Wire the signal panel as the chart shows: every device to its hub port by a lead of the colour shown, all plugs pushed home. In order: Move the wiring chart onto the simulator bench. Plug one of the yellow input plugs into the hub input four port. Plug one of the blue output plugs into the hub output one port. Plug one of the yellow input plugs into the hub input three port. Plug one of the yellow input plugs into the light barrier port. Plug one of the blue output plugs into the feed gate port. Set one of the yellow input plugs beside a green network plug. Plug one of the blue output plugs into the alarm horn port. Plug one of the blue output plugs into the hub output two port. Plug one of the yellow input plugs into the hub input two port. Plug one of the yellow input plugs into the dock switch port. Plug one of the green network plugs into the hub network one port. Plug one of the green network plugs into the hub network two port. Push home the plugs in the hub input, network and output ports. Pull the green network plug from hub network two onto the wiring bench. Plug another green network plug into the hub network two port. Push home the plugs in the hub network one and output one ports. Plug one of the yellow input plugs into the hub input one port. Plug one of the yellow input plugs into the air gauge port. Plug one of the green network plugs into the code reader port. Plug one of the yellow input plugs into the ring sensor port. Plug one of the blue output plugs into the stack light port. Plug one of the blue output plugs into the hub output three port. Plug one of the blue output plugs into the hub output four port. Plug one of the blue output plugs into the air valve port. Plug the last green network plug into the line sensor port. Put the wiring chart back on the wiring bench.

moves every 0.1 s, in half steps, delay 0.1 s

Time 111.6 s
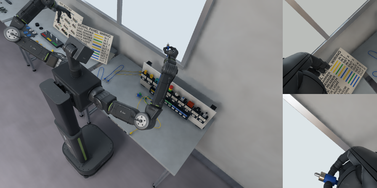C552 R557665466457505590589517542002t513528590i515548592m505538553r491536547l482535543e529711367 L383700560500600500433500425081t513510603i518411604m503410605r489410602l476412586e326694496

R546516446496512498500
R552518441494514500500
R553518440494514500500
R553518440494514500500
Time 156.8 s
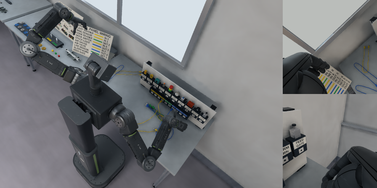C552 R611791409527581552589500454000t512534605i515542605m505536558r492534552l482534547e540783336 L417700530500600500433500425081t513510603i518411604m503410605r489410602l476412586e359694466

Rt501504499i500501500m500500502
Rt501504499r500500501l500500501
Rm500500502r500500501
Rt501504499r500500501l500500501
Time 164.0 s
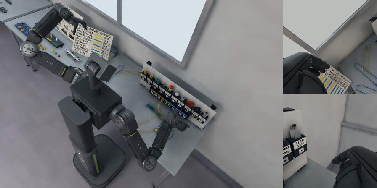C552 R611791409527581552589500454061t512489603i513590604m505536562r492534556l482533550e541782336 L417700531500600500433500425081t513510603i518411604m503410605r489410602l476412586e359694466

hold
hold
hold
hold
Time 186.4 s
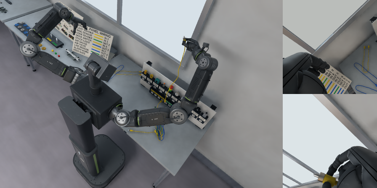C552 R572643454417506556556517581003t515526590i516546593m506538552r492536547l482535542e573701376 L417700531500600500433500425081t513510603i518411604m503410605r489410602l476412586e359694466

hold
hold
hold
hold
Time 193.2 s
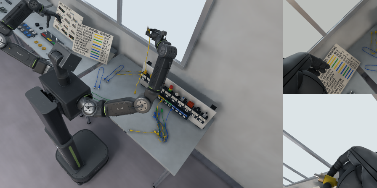C552 R523643468417506556556516581004t514526591i515547593m506538552r492536547l482535542e527701389 L369700544500600500434500425081t513510603i518411604m503410605r489410602l476412586e314694478

hold
hold
hold
hold
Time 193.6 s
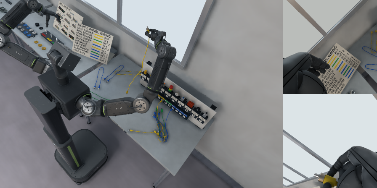C552 R525644467417505556556517581004t514526591i515547593m506538552r492536547l482535542e524702389 L369700544500600500434500425081t513510603i518411604m503410605r489410602l476412586e311694479

hold
hold
hold
Rt502506497i502492496
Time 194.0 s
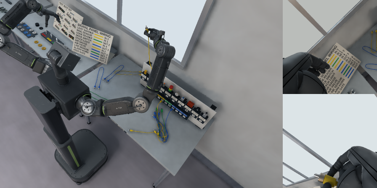C552 R523643468417505556556516581004t514526591i515547593m506538552r492536547l482535542e524701389 L368700544500600500434500425081t513510603i518411604m503410605r489410602l476412586e311694479

hold
hold
hold
hold
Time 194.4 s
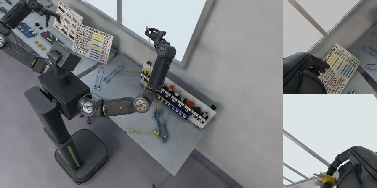C552 R524643468417505556556517581003t515526590i517547594m506538552r492536547l482535542e524701389 L369700544500600500434500425081t513510603i518411604m503410605r489410602l476412586e311694479

hold
hold
hold
hold
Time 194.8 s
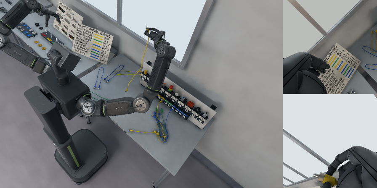C552 R523643468417505556556517581003t515526590i517547594m506538552r492536547l482535542e524701389 L368700544500600500434500425081t513510603i518411604m503410605r489410602l476412586e311694479

hold
hold
hold
hold
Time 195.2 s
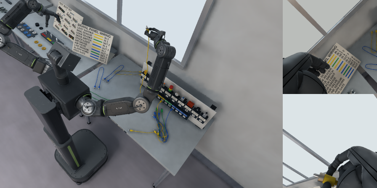C552 R523643468417505556556517581003t515526590i517547594m506538552r492536547l482535542e524701389 L368700544500600500434500425081t513510603i518411604m503410605r489410602l476412586e311694479

hold
hold
hold
hold
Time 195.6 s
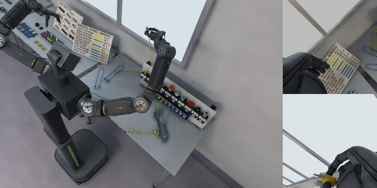C552 R523643468417505556556517581003t515526590i517547594m506538552r492536547l482535542e524701389 L368700544500600500434500425081t513510603i518411604m503410605r489410602l476412586e311694479

hold
hold
hold
hold
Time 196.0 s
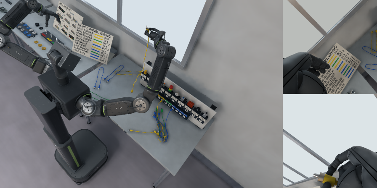C552 R523643468417505556556517581003t515526590i517547594m506538552r492536547l482535542e524701389 L368700544500600500434500425081t513510603i518411604m503410605r489410602l476412586e311694479

hold
hold
hold
hold
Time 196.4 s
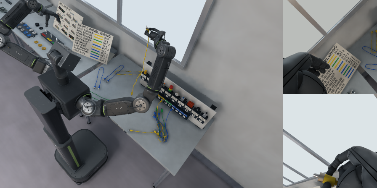C552 R523643468417505556556517581003t515526590i517547594m506538552r492536547l482535542e524701389 L368700544500600500434500425081t513510603i518411604m503410605r489410602l476412586e311694479

hold
Rt502506498i500492495
hold
hold
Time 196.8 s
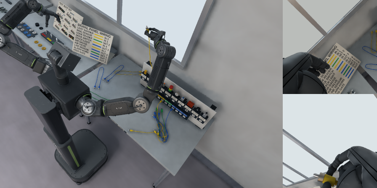C552 R523643468417505556556517581003t515526590i517547593m506538552r492536547l482535542e524701389 L368700544500600500434500425081t513510603i518411604m503410605r489410602l476412586e311694479

hold
hold
hold
hold
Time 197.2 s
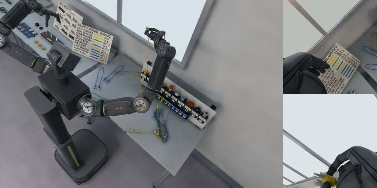C552 R523643468417505556556517581003t516526590i517547593m506538552r492536547l482535542e524701389 L368700544500600500434500425081t513510603i518411604m503410605r489410602l476412586e311694479

hold
hold
hold
hold
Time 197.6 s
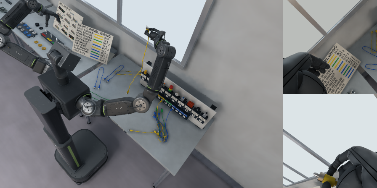C552 R523643468417505556556517581004t516526590i517547593m506538552r492536547l482535542e524701389 L368700544500600500434500425081t513510603i518411604m503410605r489410602l476412586e311694479

hold
hold
hold
hold
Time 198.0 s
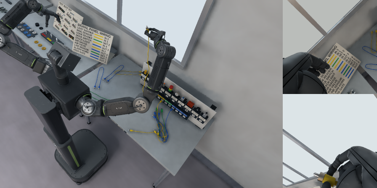C552 R523643468417505556556517581004t516526590i517547593m506538552r492536547l482535542e524701389 L368700544500600500434500425081t513510603i518411604m503410605r489410602l476412586e311694479

hold
hold
hold
hold
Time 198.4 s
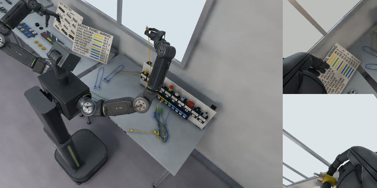C552 R523643468417505556556517581004t516526590i517547593m506538552r492536547l482535542e524701389 L368700544500600500434500425081t513510603i518411604m503410605r489410602l476412586e311694479

hold
hold
hold
hold
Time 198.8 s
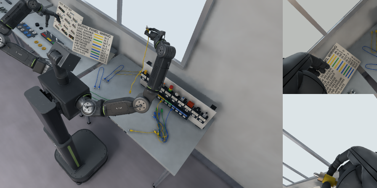C552 R523643468417505556556517581004t516526590i517547593m506538552r492536547l482535542e524701389 L368700544500600500434500425081t513510603i518411604m503410605r489410602l476412586e311694479

hold
hold
hold
hold
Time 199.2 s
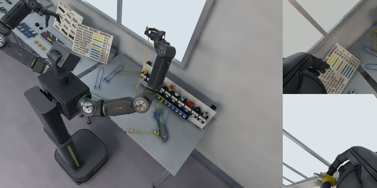C552 R523643468417505556556517581004t516526590i517547593m506538552r492536547l482535542e524701389 L368700544500600500434500425081t513510603i518411604m503410605r489410602l476412586e311694479

hold
hold
hold
hold
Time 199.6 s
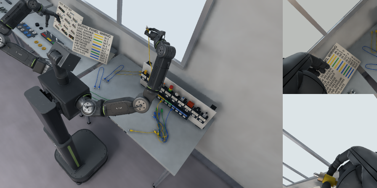C552 R523643468417505556556517581004t516526590i517547593m506538552r492536547l482535542e524701389 L368700544500600500434500425081t513510603i518411604m503410605r489410602l476412586e311694479

hold
hold
hold
hold
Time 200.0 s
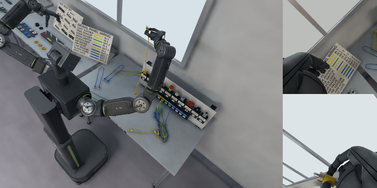C552 R523643468417505556556517581004t516526590i517547593m506538552r492536547l482535542e524701389 L368700544500600500434500425081t513510603i518411604m503410605r489410602l476412586e311694479

hold
hold
hold
hold
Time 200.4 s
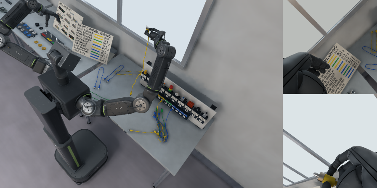C552 R523643468417505556556517581004t516526590i517547593m506538552r492536547l482535542e524701389 L368700544500600500434500425081t513510603i518411604m503410605r489410602l476412586e311694479

hold
hold
hold
hold
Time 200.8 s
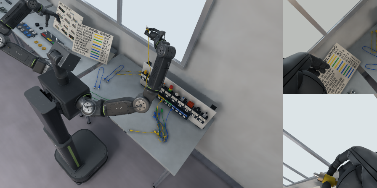C552 R523643468417505556556517581004t516526590i517547593m506538552r492536547l482535542e524701389 L368700544500600500434500425081t513510603i518411604m503410605r489410602l476412586e311694479

hold
hold
hold
hold
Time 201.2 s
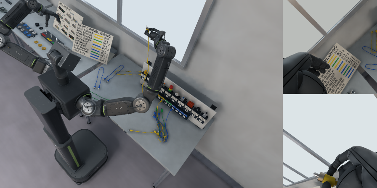C552 R523643468417505556556517581004t516526590i517547593m506538552r492536547l482535542e524701389 L368700544500600500434500425081t513510603i518411604m503410605r489410602l476412586e311694479

hold
hold
hold
hold
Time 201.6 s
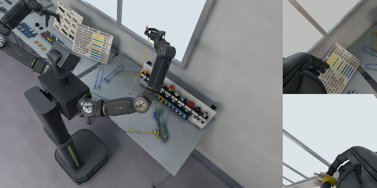C552 R523643468417505556556517581004t516526590i517547593m506538552r492536547l482535542e524701389 L368700544500600500434500425081t513510603i518411604m503410605r489410602l476412586e311694479

hold
hold
hold
hold
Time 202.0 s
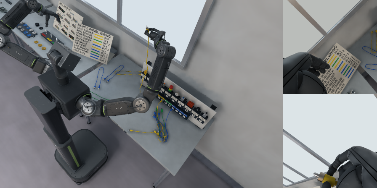C552 R523643468417505556556517581004t516526590i517547593m506538552r492536547l482535542e524701389 L368700544500600500434500425081t513510603i518411604m503410605r489410602l476412586e311694479

hold
hold
hold
hold
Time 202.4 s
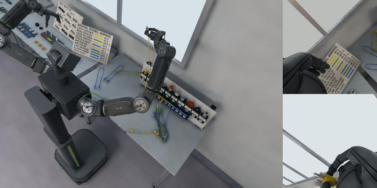C552 R523643468417505556556517581004t516526590i517547593m506538552r492536547l482535542e524701389 L368700544500600500434500425081t513510603i518411604m503410605r489410602l476412586e311694479

hold
hold
hold
hold
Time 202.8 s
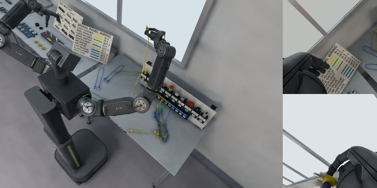C552 R523643468417505556556517581004t516526590i517547593m506538552r492536547l482535542e524701389 L368700544500600500434500425081t513510603i518411604m503410605r489410602l476412586e311694479

hold
hold
hold
hold
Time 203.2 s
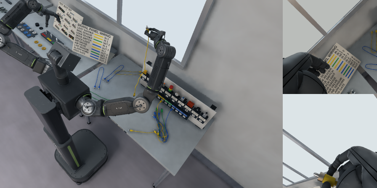C552 R523643468417505556556517581004t516526590i517547593m506538552r492536547l482535542e524701389 L368700544500600500434500425081t513510603i518411604m503410605r489410602l476412586e311694479

hold
hold
hold
hold
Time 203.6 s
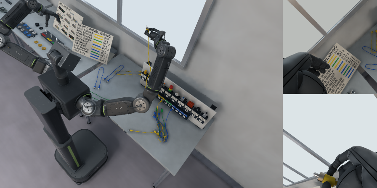C552 R523643468417505556556517581004t516526590i517547593m506538552r492536547l482535542e524701389 L368700544500600500434500425081t513510603i518411604m503410605r489410602l476412586e311694479

hold
hold
hold
hold
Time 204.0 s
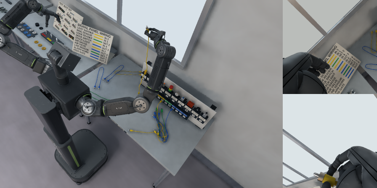C552 R523643468417505556556517581004t516526590i517547593m506538552r492536547l482535542e524701389 L368700544500600500434500425081t513510603i518411604m503410605r489410602l476412586e311694479

hold
hold
hold
hold
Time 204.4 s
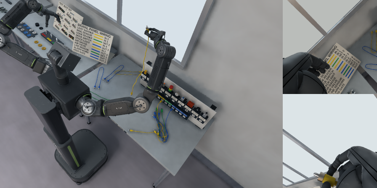C552 R523643468417505556556517581004t516526590i517547593m506538552r492536547l482535542e524701389 L368700544500600500434500425081t513510603i518411604m503410605r489410602l476412586e311694479

hold
hold
hold
hold
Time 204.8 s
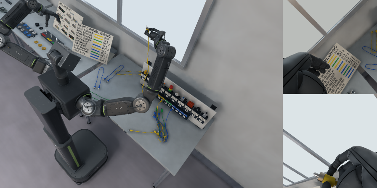C552 R523643468417505556556517581004t516526590i517547593m506538552r492536547l482535542e524701389 L368700544500600500434500425081t513510603i518411604m503410605r489410602l476412586e311694479

hold
hold
hold
hold
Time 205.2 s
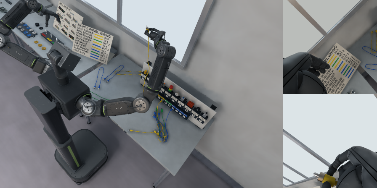C552 R523643468417505556556517581004t516526590i517547593m506538552r492536547l482535542e524701389 L368700544500600500434500425081t513510603i518411604m503410605r489410602l476412586e311694479

hold
hold
hold
hold
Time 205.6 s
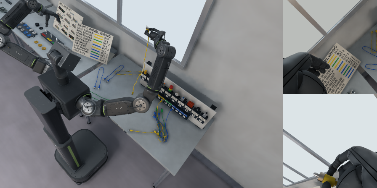C552 R523643468417505556556517581004t516526590i517547593m506538552r492536547l482535542e524701389 L368700544500600500434500425081t513510603i518411604m503410605r489410602l476412586e311694479

hold
hold
hold
hold
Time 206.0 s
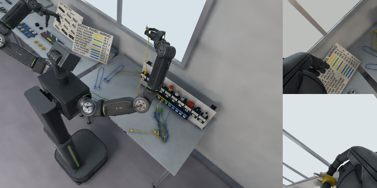C552 R523643468417505556556517581004t516526590i517547593m506538552r492536547l482535542e524701389 L368700544500600500434500425081t513510603i518411604m503410605r489410602l476412586e311694479

hold
hold
hold
hold
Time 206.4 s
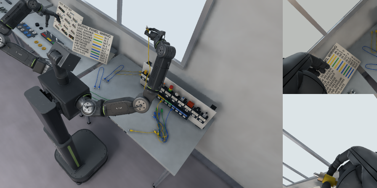C552 R523643468417505556556517581004t516526590i517547593m506538552r492536547l482535542e524701389 L368700544500600500434500425081t513510603i518411604m503410605r489410602l476412586e311694479

hold
hold
hold
hold
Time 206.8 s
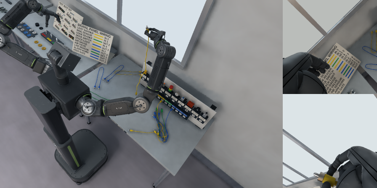C552 R523643468417505556556517581004t516526590i517547593m506538552r492536547l482535542e524701389 L368700544500600500434500425081t513510603i518411604m503410605r489410602l476412586e311694479

hold
hold
hold
hold
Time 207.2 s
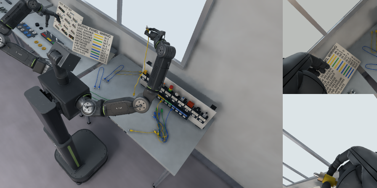C552 R523643468417505556556517581004t516526590i517547593m506538552r492536547l482535542e524701389 L368700544500600500434500425081t513510603i518411604m503410605r489410602l476412586e311694479

hold
hold
hold
hold
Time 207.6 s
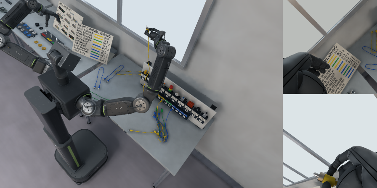C552 R523643468417505556556517581004t516526590i517547593m506538552r492536547l482535542e524701389 L368700544500600500434500425081t513510603i518411604m503410605r489410602l476412586e311694479

hold
hold
hold
hold
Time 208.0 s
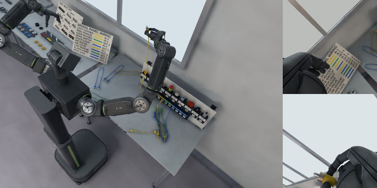C552 R523643468417505556556517581004t516526590i517547593m506538552r492536547l482535542e524701389 L368700544500600500434500425081t513510603i518411604m503410605r489410602l476412586e311694479

hold
hold
hold
hold
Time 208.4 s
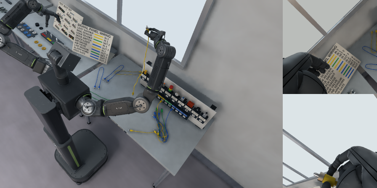C552 R523643468417505556556517581004t516526590i517547593m506538552r492536547l482535542e524701389 L368700544500600500434500425081t513510603i518411604m503410605r489410602l476412586e311694479

hold
hold
hold
hold
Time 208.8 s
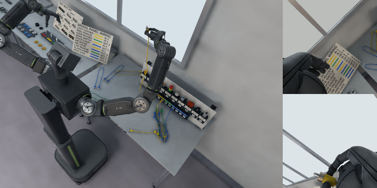C552 R523643468417505556556517581004t516526590i517547593m506538552r492536547l482535542e524701389 L368700544500600500434500425081t513510603i518411604m503410605r489410602l476412586e311694479

hold
hold
hold
hold
